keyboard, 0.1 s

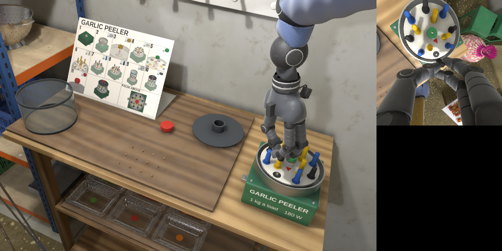R 273 535 583, 16 98 -10, 48 -16 -86, 0, tips 0 -9 175, 15 16 179, -15 -1 173. Camera 752, 4 63 78, 100 -7 0

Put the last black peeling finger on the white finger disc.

> d5 f5 s1 q1
